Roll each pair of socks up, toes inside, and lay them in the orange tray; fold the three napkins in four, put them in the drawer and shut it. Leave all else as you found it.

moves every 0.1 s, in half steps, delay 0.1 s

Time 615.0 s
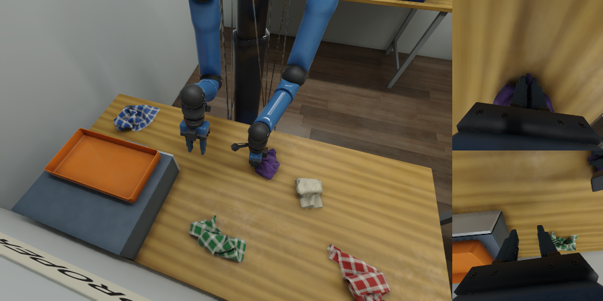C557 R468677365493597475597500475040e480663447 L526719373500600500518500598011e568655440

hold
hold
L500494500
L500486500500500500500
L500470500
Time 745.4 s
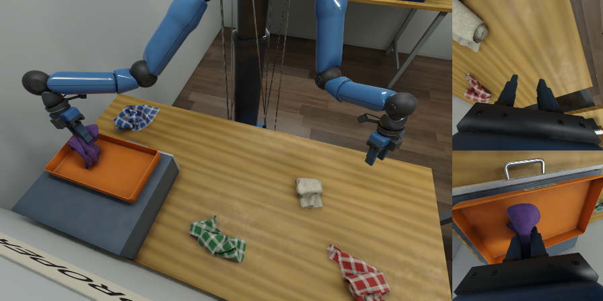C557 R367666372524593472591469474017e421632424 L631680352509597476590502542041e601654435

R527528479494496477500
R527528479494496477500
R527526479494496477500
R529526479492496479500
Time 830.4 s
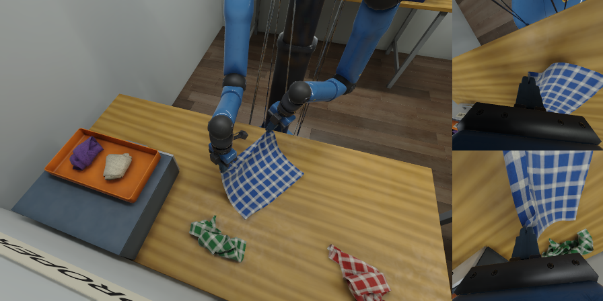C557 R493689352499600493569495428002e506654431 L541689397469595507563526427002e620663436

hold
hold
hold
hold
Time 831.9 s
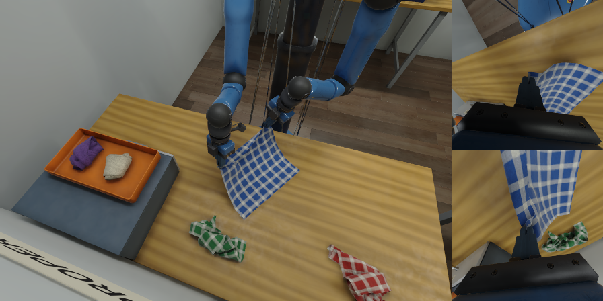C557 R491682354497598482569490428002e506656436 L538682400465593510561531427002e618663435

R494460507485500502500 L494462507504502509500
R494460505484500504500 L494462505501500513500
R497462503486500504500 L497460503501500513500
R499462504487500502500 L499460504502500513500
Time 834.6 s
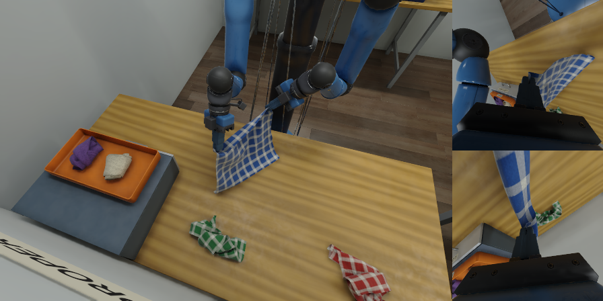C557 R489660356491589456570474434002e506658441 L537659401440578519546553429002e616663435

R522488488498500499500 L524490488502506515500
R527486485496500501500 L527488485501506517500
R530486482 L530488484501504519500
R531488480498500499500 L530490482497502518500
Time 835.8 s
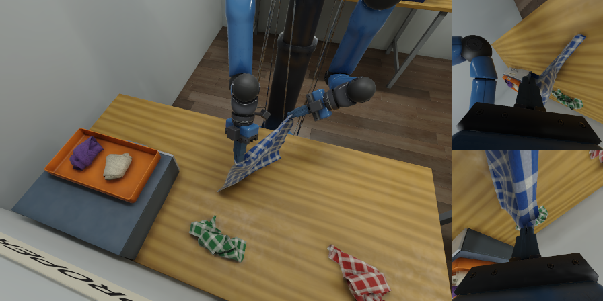C557 R508656341491589456570474433002e512654429 L555656387422562512533556424002e616662446

R530508469 L530508469488490497500
R530510469 L530512469490490493500
R530510469 L530512469490490491500
R530512469 L530512469491490489500
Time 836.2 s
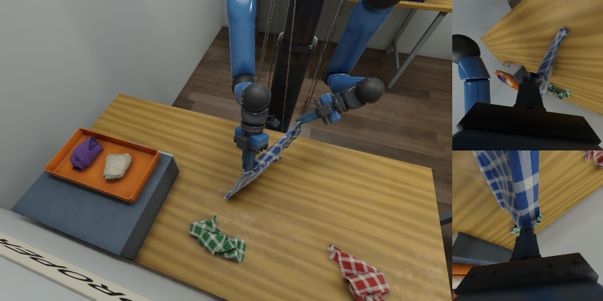C557 R514658334491590456570474433002e515651425 L562658380423564501540549423002e614662447

R527514470 L528514468489492488500
R527514472 L527514470489492487500
R526514474 L526514474493494490500
R524514476 L524514476496496493500
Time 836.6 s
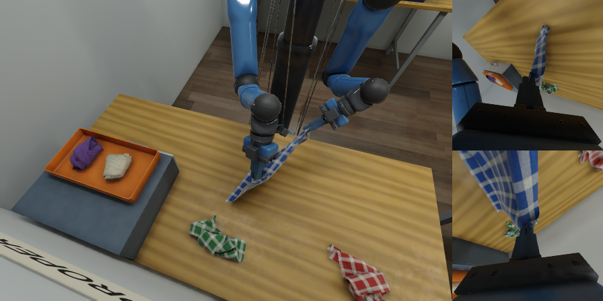C557 R521661328491590456570474433002e518649422 L568661373429570491549539422002e613662446

R522516475 L522516475497496495500
R521518477 L521518477497498497500
R523518478 L523520478497498495500
R523520478 L523520478498498493500
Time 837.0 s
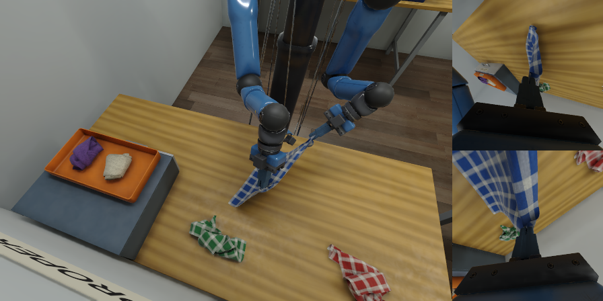C557 R526665322491590456570474433002e520647419 L573665368432573488552535422002e612662444

R521522479 L521520479496498491500
R521522479 L521522479497500489500
R521522479 L521524479497500489500
R518524480 L521526479499498487500
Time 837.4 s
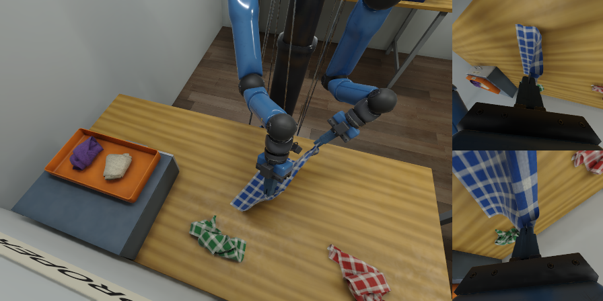C557 R531670317491589456570474433002e522645416 L578669363437577486555530422002e612662441

R518526482 L518526480499498487500
R518524482 L516524482499500487500
R515524484 L515524484501502488500
R515524485 L515524485501500488500
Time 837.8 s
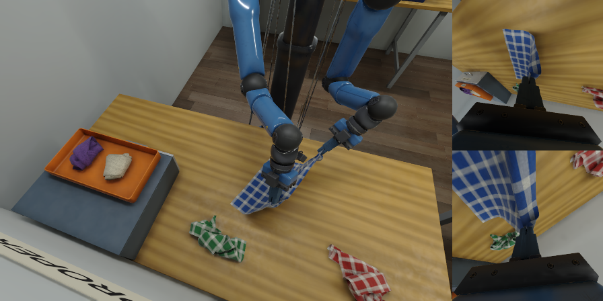C557 R535675313491589456570474433002e524643414 L582675358445582485558525422002e612663439

R512524487 L514524487501500488500
R512522489 L512524489501500488500
R511520491 L509520490503500490500
R509516492 L509516492502500492500
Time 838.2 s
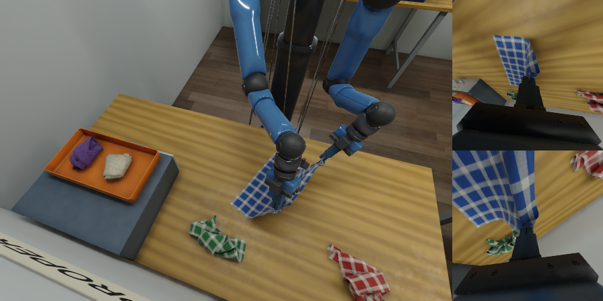C557 R537681310491589456570474433002e525642412 L585681355452587487560521422002e613663436

R506510495 L506510495499500496500
R503504497 L503506497
R502502499 L502502499498498499500
hold
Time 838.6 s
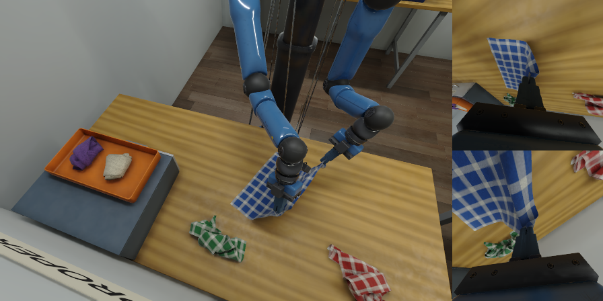C557 R539683308491589456570474433002e526641412 L587683354455588487560519422002e613663435

L499498502
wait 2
L500500500
R500500500500498500500 L500502500501500498500
R500502500502496499500 L498504501499500496500
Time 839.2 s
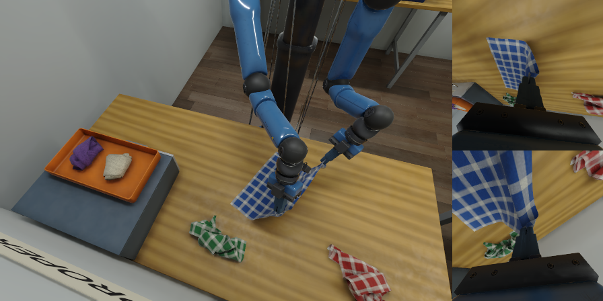C557 R539683308491589456570474433002e526641411 L587683354455588486561519423002e613663435

R501508498503494497500 L497508503497498495500
R501512496503490497500 L494510505496498493500
R503516497504486495500 L492516506495496488500
R504518495506484493500 L490518507496496486500
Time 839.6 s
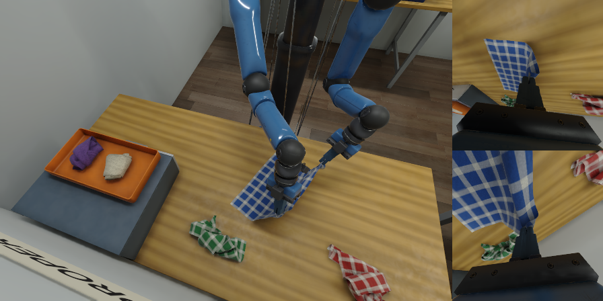C557 R539685308495590457573474436002e525640411 L586685354459590485562515423002e613663437

R501520496506482493500 L489520509496496486500
R499520498506482493500 L489520509496496484500
R495520503507482491500 L486520513494494484500
R488518507507482491500 L481518515494494486500
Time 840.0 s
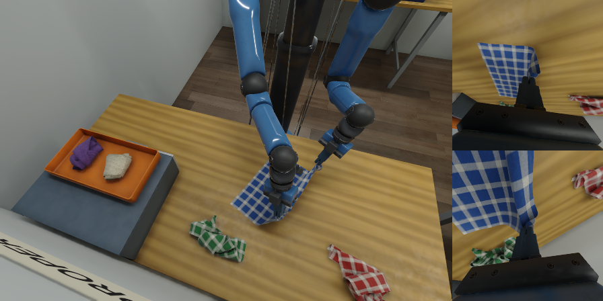C557 R539690307505592462579473445002e523639408 L584690356470593481566506425002e614663441

R481516515506482493500 L478516519494496486500
R476516520506482493500 L475516522496496486500
R473516521506482493500 L472516523496496486500
R471516521506482493500 L472516523494496484500
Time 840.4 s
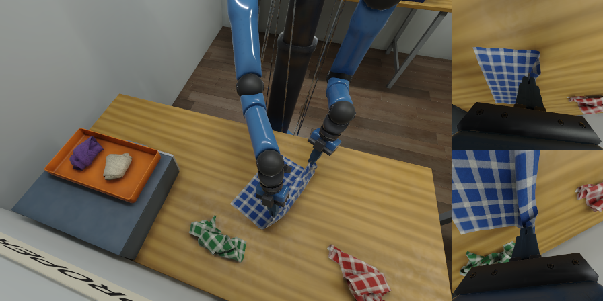C557 R536694310515593468584471455002e518639408 L579694360482595476569495427002e618662445

R471518523507482491500 L472518523494494484500
R471518523509480492500 L472518523496494484500
R471518523508480494500 L472518525496496484500
R471518523506480493500 L472518525496496484500
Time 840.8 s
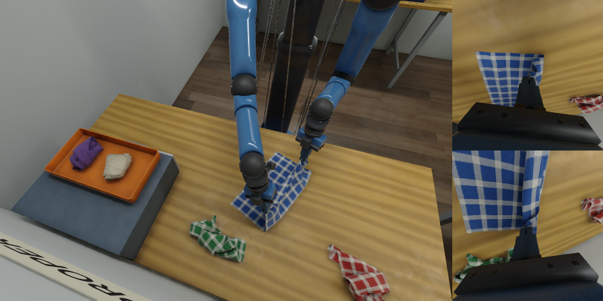C557 R529697315525594475588468466002e513640409 L573697365495596472570483431002e622662444

R472520523507480491500 L472518523494494484500
R471518521509480492500 L472518523494494484500
R471518521508482494500 L474520524496496484500
R474520519506482493500 L475520522496496486500
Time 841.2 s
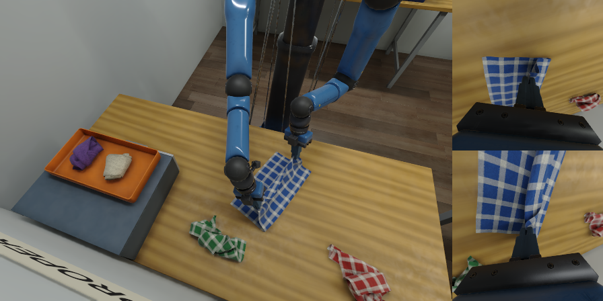C557 R523702319533593485591464478002e508639408 L567702370508594468570472435002e623662439

R476522520506482493500 L476520520496496486500
R476522520506484493500 L477522521496496486500
R476522520506484493500 L478524519496496486500
R478522519506484493500 L478522519498496487500
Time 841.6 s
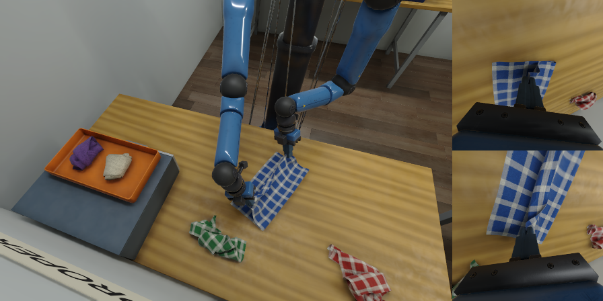C557 R517707324539592494591460488002e504636405 L561706375519592465568462438002e619663435

R480518513506488495500 L481518515499496489500
R485514510503490497500 L486516513498498493500
R491510508 L491510510497498495500
R494506507500496500500 L496506505
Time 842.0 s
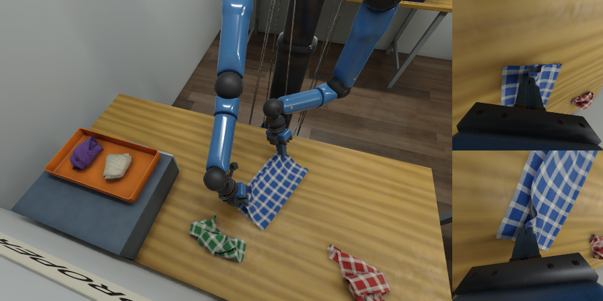C557 R513711327543590501590457496002e500629400 L557711378528589463566455440002e614663432

hold
hold
hold
hold
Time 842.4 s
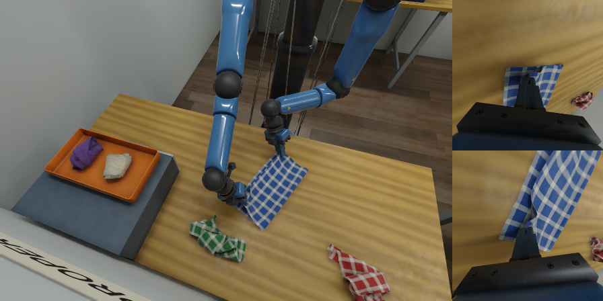C557 R512712328543590502590457497002e500629399 L557712379529588463566454441002e613663431

hold
R500502500 L499502502
R499504502 L497506503
R498510501501500498500 L496510505499500498500
R495516503 L496514505
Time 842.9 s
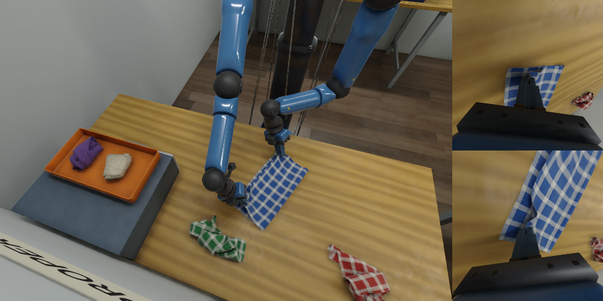C557 R512713328543590502590457497002e500628399 L556713379529588463566453441002e613663431

R493516502e492456471 L496516507
R494516505499500502510e493460475 L496516507500500500510
R495510503499502502506e498488493 L496512505500500500506
R497508503499502502512e501516511 L497508503500500500512
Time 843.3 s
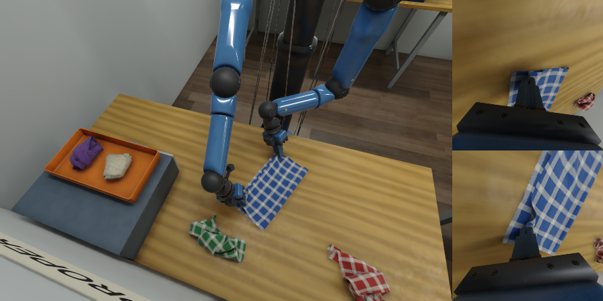C557 R511716328544590502590456497002e498620393 L555716381530588462566452442002e613663431

R498504501
R498500501499500502516 L499500504501500502515
R496498499501498502500 L497498503503500503500
R494498500501498504522 L496498505503500505508
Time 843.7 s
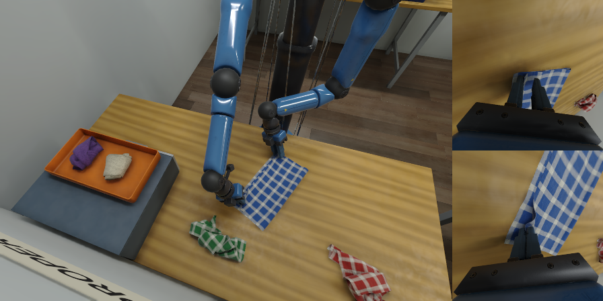C557 R510717329542591502590458496013e498622395 L555717381529588463566453441021e612663431

R492496498500500506500e503508503 L494496505505500506500
R492498500500500506507e504516509 L494498507505500506507
R491498502500498508500e506526514 L492498506505500506500
R489498501500500508507e507532519 L491498508507500506506
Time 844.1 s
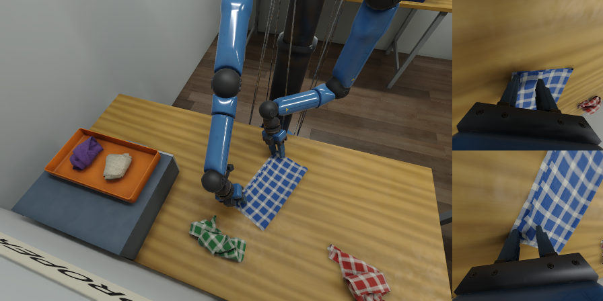C557 R508716328538592503592462497035e498623395 L554716382526590466568458440036e613663431

R487496501501500511500e507528519 L489496509508500509500
R486498498501500513506e508522515 L489498509507500510506
R486498498498500514500e508520515 L489498509509500511500
R485496500498500514504e508518515 L489496509509500511504
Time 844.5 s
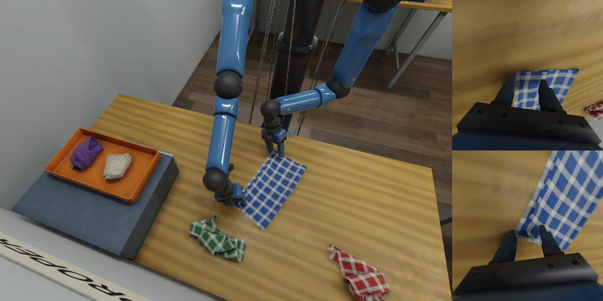C557 R506716328530595503595470497048e500629399 L551716384520594471570466438048e614663431

R487492501500500515500e509516513 L491492510509500511500
R489488501500500515500 L493488509509500511500
R492482500499500516500 L494482507511500512500
R496476499499500516497 L497476503511500512497
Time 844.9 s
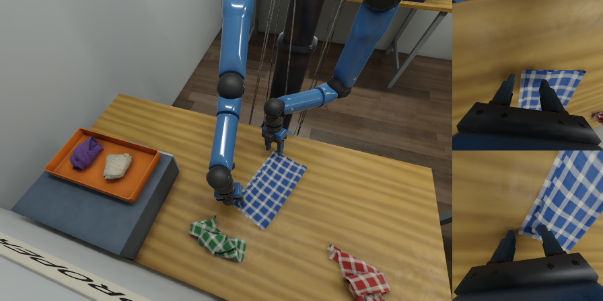C557 R503714328520598502598481497052e502633402 L549714386511597478573477436052e615663432

R502470501499500516500 L502470499511500512500
R508466502498500516500 L506466495511500512494
R512466501498500516495 L509464492509500511500
R513466499500500515495 L510466493507500510500
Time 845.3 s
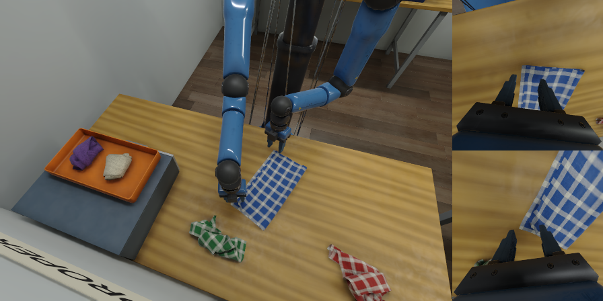C557 R504707328507600500600493497045e506637406 L550707386502599487574489434046e616663433

R512474501501500511500 L508476494506500508500
R508484500 L506484495505500504500
R504494501499500502500
hold
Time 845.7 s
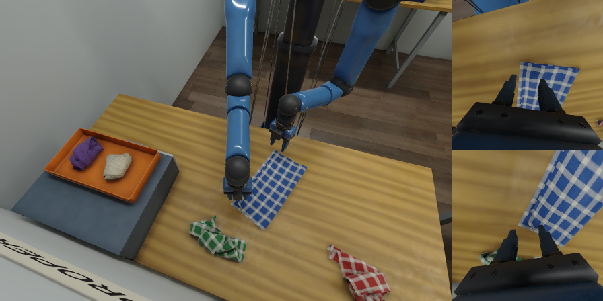C557 R506702328500600500600500497044e509639408 L551702384498600491575496434046e617663434

L500500500
hold
hold
R500498500500498500500 L501498496500502500500
R500498500500494500500 L500498492500506500497
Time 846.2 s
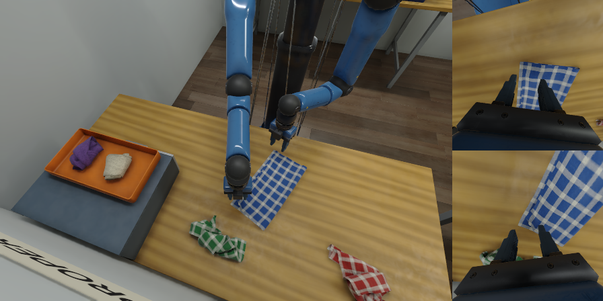C557 R506702328500600500600500497044e509639408 L551702384498600491575496433046e617663434

R501498498500488500500 L501496484500512500500
R501496498498482499500 L501494475500518500500
R500494500496478499500 L502494465501524502500
R500494500496474499500 L503492459501530502500
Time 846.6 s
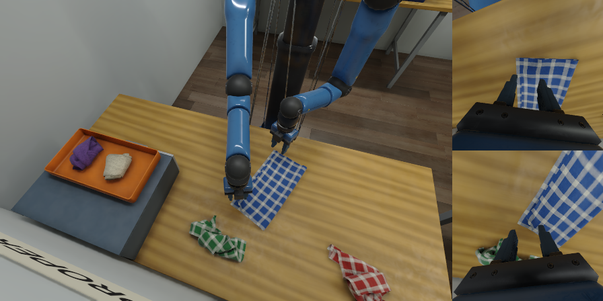C557 R506702328501600499600500508044e509639408 L552701380496600492567496426043e615663433

R501494498496470499500 L504492456500532500500
R500494500497470497497 L504492456500532500500
R500494500497470497500 L504492456500532500500
R501494498498470499500 L503490455500532500497
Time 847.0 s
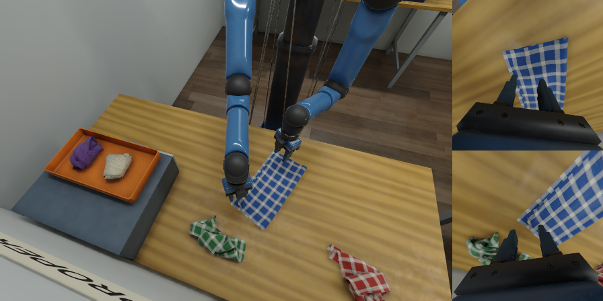C557 R506700328503600497595498530044e509640409 L553700370494600494547498412043e611663429

R501492498498470499500 L503490455500532500500
R501492498496470499500 L503492453500532500500
R502494501496470499500 L505492454500532500500
R502492501496470499500 L503492455500534500500
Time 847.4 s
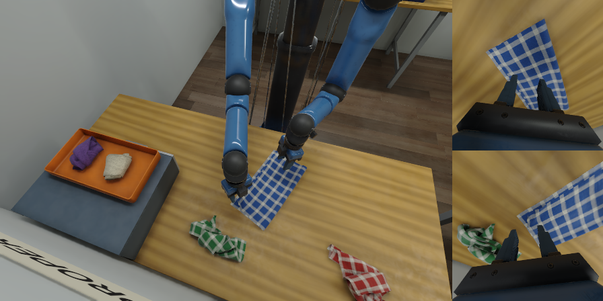C557 R506699327504600495586499551041e508641410 L553698360492600496524498403040e606663423

R501492498496470499500 L499492454500534500500
R501494498496472499500 L493492450502532501500
R501494498496476499500 L485494444502532501500
R500496500499480498500 L478496440499532502500
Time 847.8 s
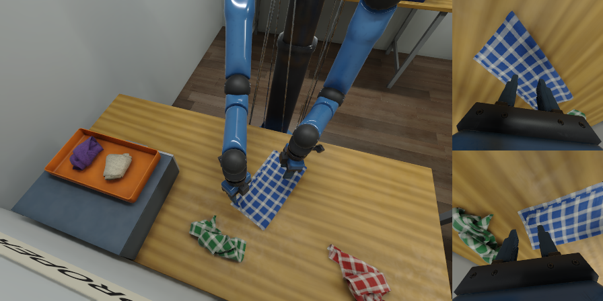C557 R506697327506600493573500569041e508641411 L553696349491600500499500400040e601661414

R500498500501486498500 L470498437499532502500
R498498499500492500500 L462500435500532500500
L461500433500532500500
L461500433499532502500
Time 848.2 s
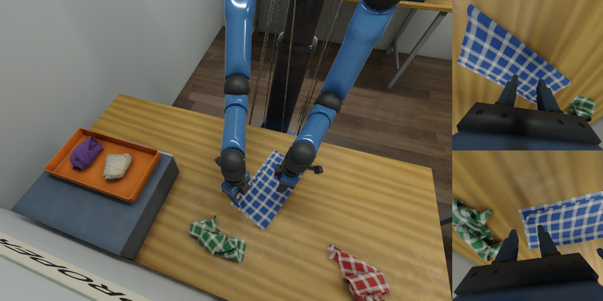C557 R506697327508599494566500575041e508641410 L546696335491600502474500403040e594656401

L461500433499532502500
L461500433500532500500
L461498433500532500500
L462498435499530502500
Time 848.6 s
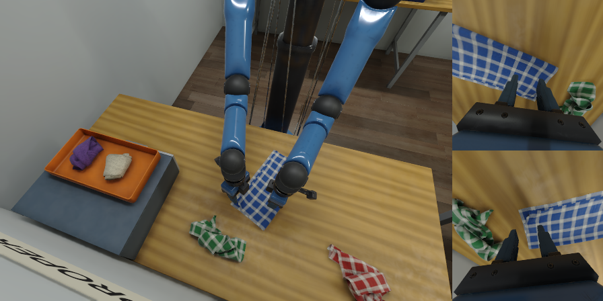C557 R506697327508599494566500575041e508641410 L537697320492599505451501413040e585647386

L468500445499526502500
L475500457500522500500
L483500472500514500500
L490498485498508501500
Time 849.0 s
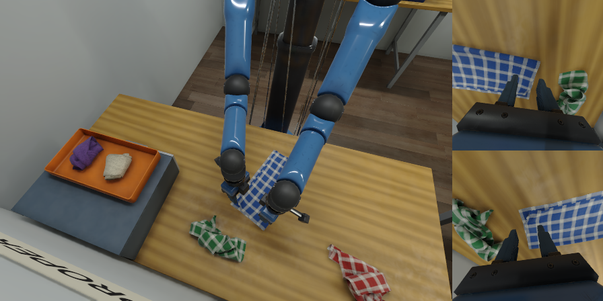C557 R506697327508600494566500575041e508641410 L531697309492599508436501423040e577633373

hold
L498498499500500500500
hold
L500500500
